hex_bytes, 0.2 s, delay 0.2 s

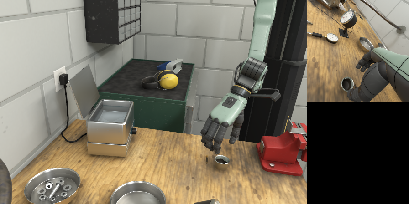R 248 464 713, 0 100 0, -79 0 -61, 68, tips 20 13 148, 27 100 150, 6 100 149, -16 100 145. Camera 1440, 1 41 91, 100 -3 0

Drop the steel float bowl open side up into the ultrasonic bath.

8167F09078008008007608017EE8008008008008007F28008007E5800
